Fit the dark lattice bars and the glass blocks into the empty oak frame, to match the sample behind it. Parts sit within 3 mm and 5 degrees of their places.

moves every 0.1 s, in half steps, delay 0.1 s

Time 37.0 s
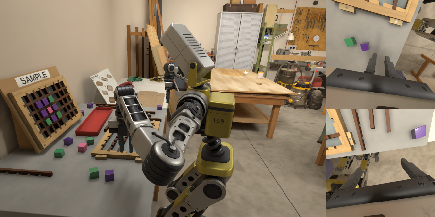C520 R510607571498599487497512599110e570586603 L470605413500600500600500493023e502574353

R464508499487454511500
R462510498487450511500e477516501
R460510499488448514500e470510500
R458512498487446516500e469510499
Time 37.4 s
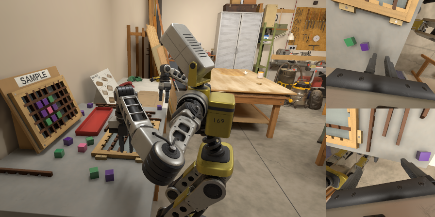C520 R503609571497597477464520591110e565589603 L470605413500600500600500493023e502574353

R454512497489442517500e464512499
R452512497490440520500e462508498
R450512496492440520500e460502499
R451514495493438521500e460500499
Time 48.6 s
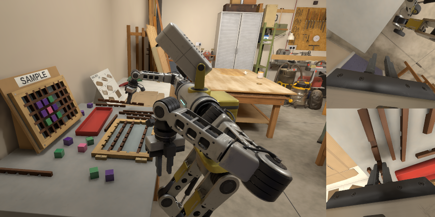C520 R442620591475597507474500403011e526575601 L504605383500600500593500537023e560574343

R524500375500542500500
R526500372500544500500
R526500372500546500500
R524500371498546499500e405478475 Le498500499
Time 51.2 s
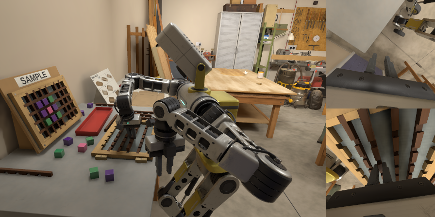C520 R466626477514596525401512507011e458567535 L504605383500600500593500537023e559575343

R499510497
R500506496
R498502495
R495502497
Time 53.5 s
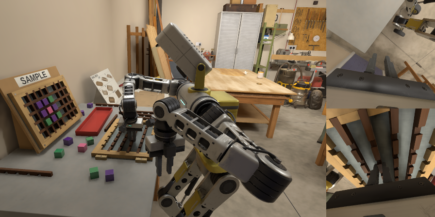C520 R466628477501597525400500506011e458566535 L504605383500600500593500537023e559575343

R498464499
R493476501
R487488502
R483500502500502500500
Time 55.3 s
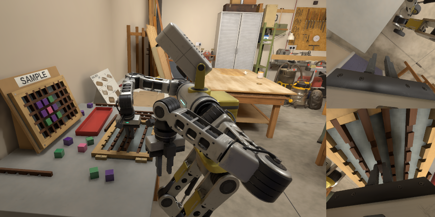C520 R465626477508597523401506508011e458567537 L504605383500600500593500537023e559575343

R511502501500500491500
hold
hold
hold
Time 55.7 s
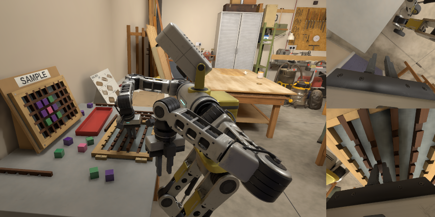C520 R467627478513596523401512508011e458568537 L504605383500600500593500537023e559575343

R500502500501500498500
R501506498
R502508496500498496500
R499506493
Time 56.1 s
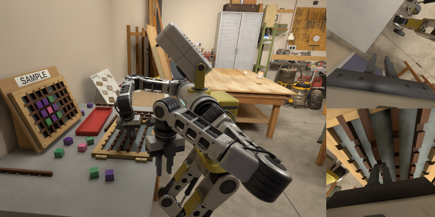C520 R467627477514596523401513508011e458568537 L504605383500600500593500537023e559575343

R497504494
R493504496499500502500
R494506499500500504500
R497508501499500511500
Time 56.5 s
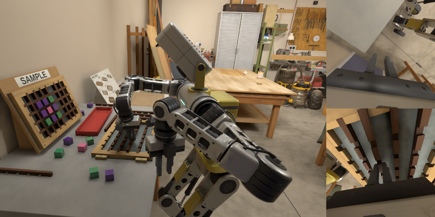C520 R466628477515596524401514507011e458569536 L504605383500600500593500537023e559575343

R497512501500500513500e501488498
R497512501502500514500e500488496
R497510501502500514500
R497510501
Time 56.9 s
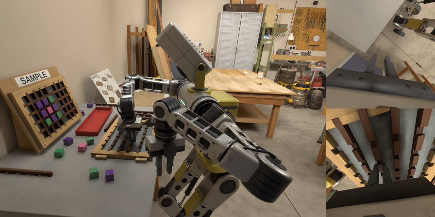C520 R466630477505597524400503507011e458567535 L504605383500600500593500537023e560574343

R497510501500500504500
R497510501
R497508501
hold
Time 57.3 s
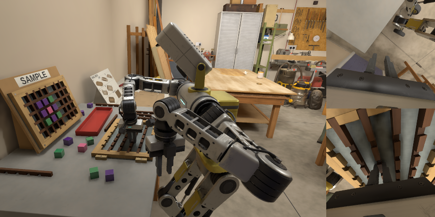C520 R466632477503597524400502507011e458568535 L504605383500600500593500537023e560574343

hold
R500500500500500500500
hold
hold
hold
R500500500500500500512
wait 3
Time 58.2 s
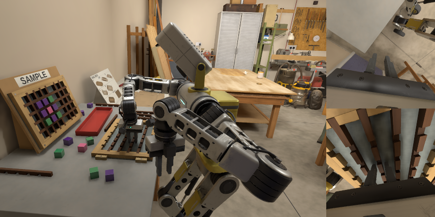C520 R466632477503597524400502507023e458568535 L504605383500600500593500537023e560575343

R500496500
R497484501
R497466505
R498446517497492501500
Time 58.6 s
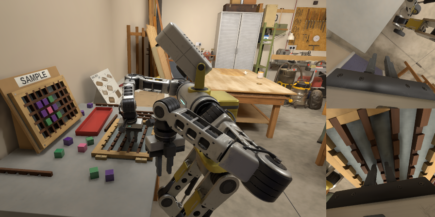C520 R466630477503597524400502507023e458567535 L504605383500600500593500537023e560574343

R498442535493480501500
R495464565488464498500
R494488594484448496500
R493500613480438494500
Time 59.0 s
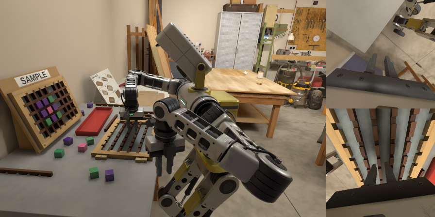C520 R465620490499599516402502482023e463564554 L504605383500600501593500537023e560575343

R494502621480434492500e588516656
R496502624482432491500
R498500625489430492500
R496500629494430495500
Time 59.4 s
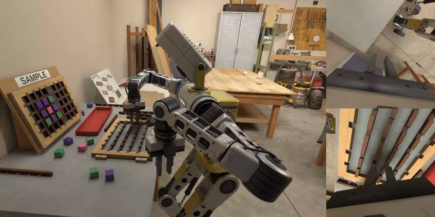C520 R464621513500600503418501442023e478567578 L504605383500600501593500537023e560575343

R493500630497430496500
R494500628499430497500
R494502623501434498500
R495510610502440501500
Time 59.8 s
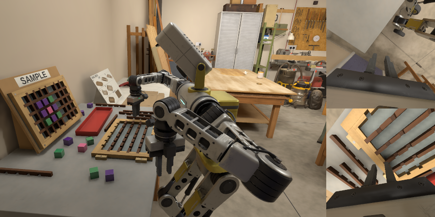C520 R463621543501600501462501407023e509572598 L504605383500600501593500537023e560575343

R495518588502452501500
R496518555500470500500
R498512526501484498500
R500508509
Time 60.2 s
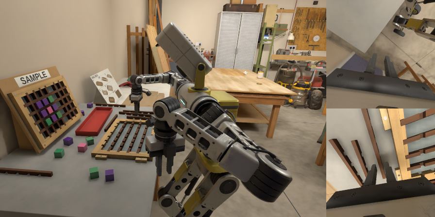C520 R462624556501600501485501401023e518573600 L504605383500600501593500537023e560575343

R499504502
hold
hold
R500516500499502502500
R500532500498502504500
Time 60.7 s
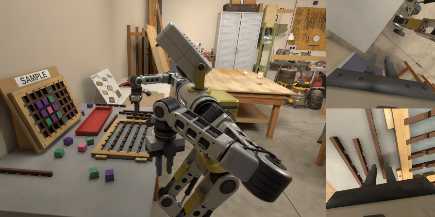C520 R462624557501600501487502401023e518573600 L504605383500600500593500537023e560575343

R500540500
R500540500
R500530500
R500516500
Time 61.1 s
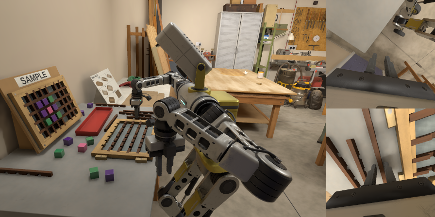C520 R462632557499600501486501401023e519574600 L504605383500600500593500537023e560575343

hold
hold
R500500500499500502477
hold
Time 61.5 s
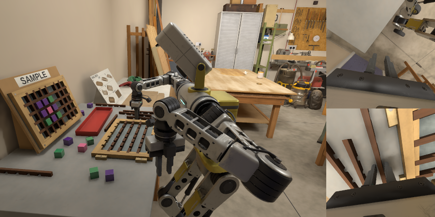C520 R462634557499600501486501401023e519574600 L504605383500600500593500537023e560575343

hold
hold
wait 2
R500484500
R499466497
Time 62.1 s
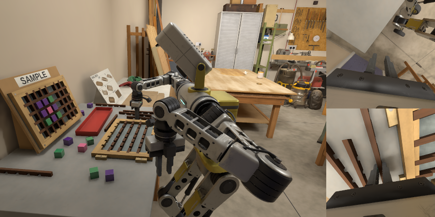C520 R462634557499600500486500401011e519574600 L504605383500600500593500537023e560575343

R498444490
R495434475
R490450445501498498500
R484476417
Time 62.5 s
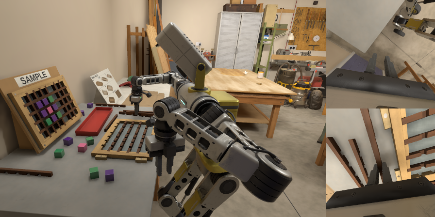C520 R461624554498600500486500401011e518573600 L504605383500600500593500537023e560575343

R480494395498496499500e406486469 Le498500499
R480500383496496500500
R478500378493496501500
R478502374490496502500
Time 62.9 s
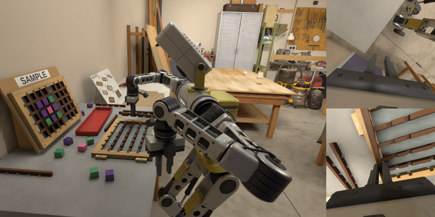C520 R457620533499600500488500401011e498571593 L504605383500600500593500537023e559575343

R478500374489496503500e410490431
R478504378488496501500e420492429
R480514395488496501500
R484526417
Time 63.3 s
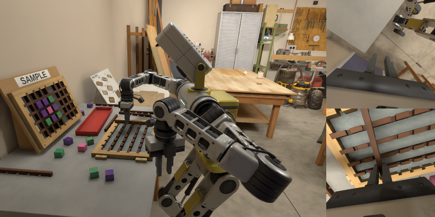C520 R453621507499600493491493401011e478569579 L504605383500600500593500537023e559575343

R490528450495498502500
R495522475
R497512494
R500508500
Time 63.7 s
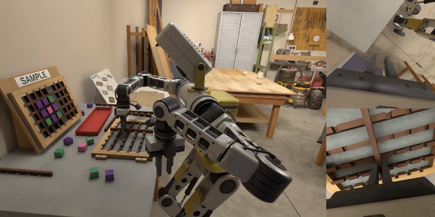C520 R451626494498599489493489401011e471571570 L504605383500600500593500537023e559575343

hold
R500504500
hold
hold
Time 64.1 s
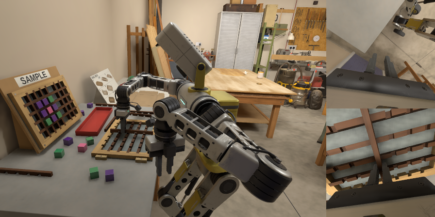C520 R451627494498599489493488401011e471572570 L504605383500600500593500537023e560575343

hold
R500502500498500499500
R500506500
R499506502498500499500
R496504503
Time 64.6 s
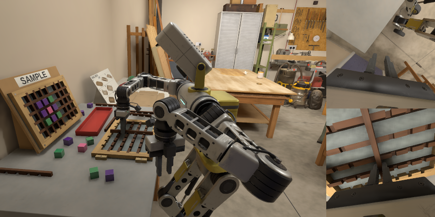C520 R451628494499599488493488401011e471572570 L504605383500600500593500537023e560575343

R496504503
R497504505
R499506506505500498500
R498510504515500497500
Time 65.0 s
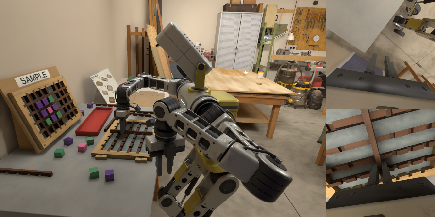C520 R450628495498599487493487401011e472573571 L504605383500600500593500537023e560575343

R498510504519500499500
R498512504516500499500
R499512502509500500500
R499512502
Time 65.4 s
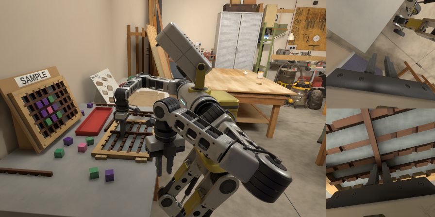C520 R450630495500600497493497400011e469572566 L504605383500600501593500537023e560575343

R499512502
R502512501
hold
R499504502
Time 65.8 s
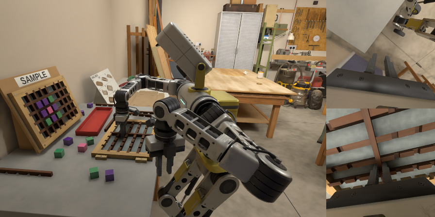C520 R450633495499600499493499400011e468573565 L504605383500600500593500537023e559575343

hold
hold
R500500500500500500500
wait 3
R500500500500500500512
hold
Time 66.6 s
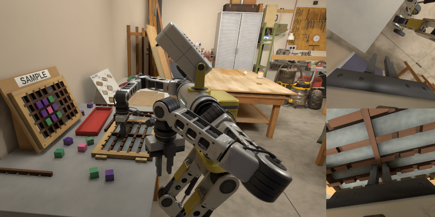C520 R450633495499600499493499400011e468573565 L504605383500600500593500537023e559575343

hold
hold
R500494500
R500482500501500498500
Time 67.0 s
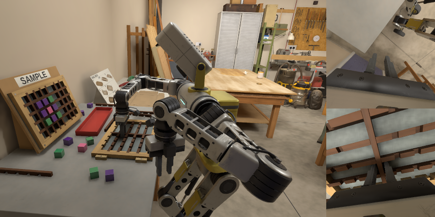C520 R450633495499600499493499400023e468573565 L504605383500600500593500537023e560575343

R500464504
R499444515
R498440538500502500500
R496462568500504500500
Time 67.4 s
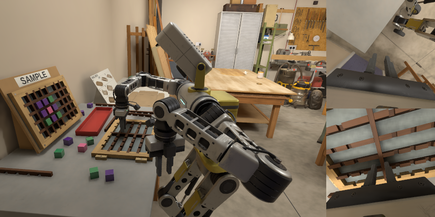C520 R450622498500600499492499400023e470569568 L504605383500600501593500537023e560575343

R493488596500504500500
R492498615500504500500
R492500624500506500500e582502576
R492500629500506500500
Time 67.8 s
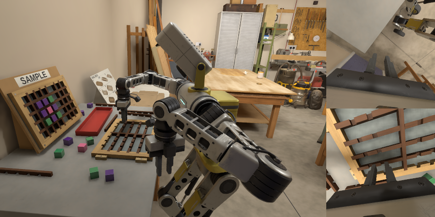C520 R449620518500600499489499401023e480570581 L504605383500600501593500537023e560575343

R492500629501506498500
R492502629503506499500
R493502627
R493500627500504500500
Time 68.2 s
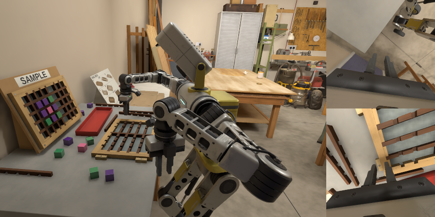C520 R447621549500600499485499401023e502572595 L504605383500600501593500537023e560575343

R492502620500506500500
R492512606
R493518582502504501500
R496516550
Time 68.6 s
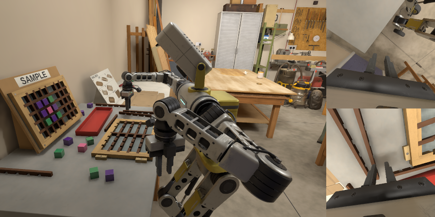C520 R445622570500600499482499402023e511573598 L504605383500600501593500537023e560575343

R500512522
R499508506
hold
hold
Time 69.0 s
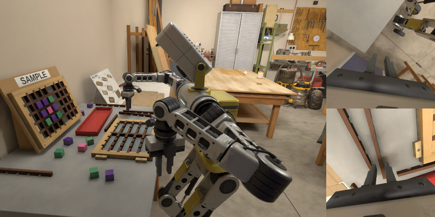C520 R445624575499600499481499402023e513573599 L504605383500600500593500537023e560575343

hold
R500516500
R500532500501502498500
R499542502
R500540500
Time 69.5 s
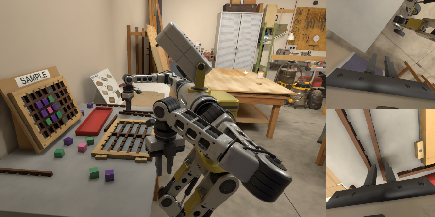C520 R445628575500600500481500402023e513573599 L504605383500600500593500537023e559575343

R500530500
R500516500
hold
hold
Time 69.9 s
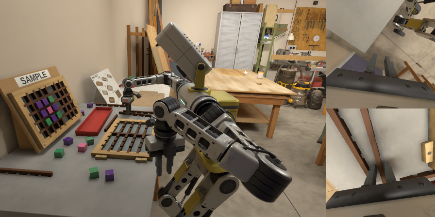C520 R445634575500600500480500402023e513574599 L504605383500600500593500537023e559575343

R500500500500500500477
hold
hold
hold
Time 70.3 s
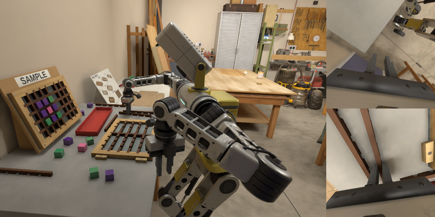C520 R445634575500600500480500402011e513574599 L504605383500600500593500537023e559575343

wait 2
R500484500
R501466498
R503444490
R505432473500498500500
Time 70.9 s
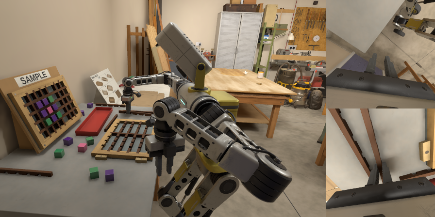C520 R445631575500600500480500402011e513573599 L504605383500600500593500537023e559575343

R508450441500496500500
R513478414497494501500
R516494391493492501500
R518498379491492500500e460492486 Le498500499
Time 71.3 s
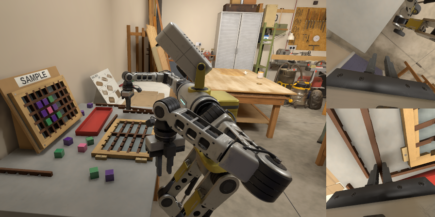C520 R447621563499600499483499401011e510573598 L504605383500600500593500537023e560575343

R519500372491492500500e451488481
R519504377488492501500
R518516392488492501500
R513528414491494500500
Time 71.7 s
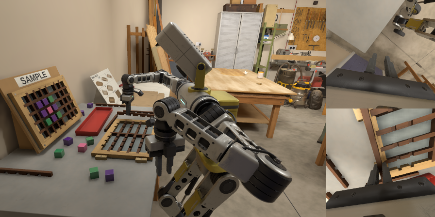C520 R451621537499600493489493401011e500571594 L504605383500600500593500537023e559575343

R508528446494496499500
R505522473
R502514492
R501508498499500502500
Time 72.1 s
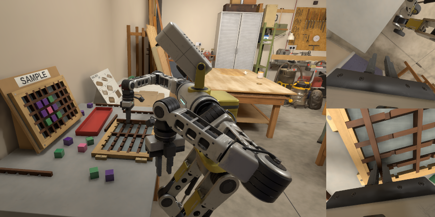C520 R453626524500599488492488401011e493572591 L504605383500600500593500537023e559575343

R500504500
R499502502
hold
hold
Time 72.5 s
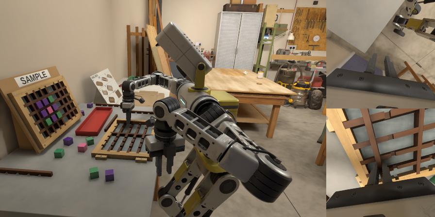C520 R453627524499599488492488401011e494573591 L504605383500600500593500537023e559575343

R500500500
hold
R500502500
R500504500
R500508500
R497508501
